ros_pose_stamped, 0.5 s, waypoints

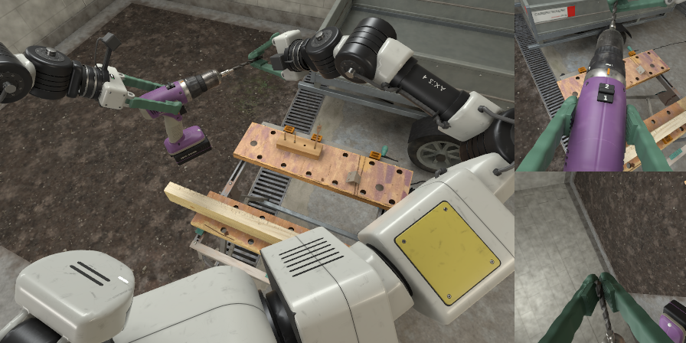R 698 -398 453, 80 36 -47, -47 -10 -88, 0. L 655 -155 443, 13 -75 -65, -98 -17 1, 55. Camera 52 -193 948, 53 -15 -83, -35 -94 -6
right_pose: {position: {x: 0.6982, y: -0.3980, z: 0.4531}, orientation: {x: -0.697, y: 0.501, z: -0.256, w: 0.445}}
right_gripper: {position: 0.0000}
left_pose: {position: {x: 0.6545, y: -0.1546, z: 0.4427}, orientation: {x: 0.697, y: -0.582, z: 0.318, w: 0.273}}
left_gripper: {position: 0.0547}

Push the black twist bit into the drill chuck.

right_pose: {position: {x: 0.6976, y: -0.4025, z: 0.4541}, orientation: {x: -0.696, y: 0.502, z: -0.256, w: 0.445}}
left_pose: {position: {x: 0.6541, y: -0.1517, z: 0.4469}, orientation: {x: 0.699, y: -0.577, z: 0.322, w: 0.273}}
left_gripper: {position: 0.0449}
